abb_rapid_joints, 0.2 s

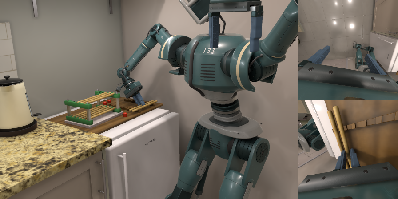R joints 51 119 -102 97 -49 74 -64, 68 -523 34, -19 55 -81, 27 -77 -59, 15. L joints -8 139 20 77 137 -105 6, 389 412 454, 0 0 -100, 0 -100 0, 110. Torso joints 412. Base. Camera 960 920 535, -53 -81 -27, -83 56 -4
T_ROB_R: MoveAbsJ [51.3,119.3,-102.4,97.0,-49.3,73.8,-64.1], vmax, fine, tool0;
T_ROB_R: g_MoveTo 14.7;
T_ROB_L: MoveAbsJ [-8.2,138.9,20.0,76.6,136.9,-104.9,5.9], vmax, fine, tool0;
T_ROB_L: g_MoveTo 110.0;
Set_torso [412.3];
Set_base [0.0,0.0,0.0];

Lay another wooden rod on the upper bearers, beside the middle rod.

T_ROB_R: g_MoveTo 8.7;
Set_base [0.0,0.1,0.0];
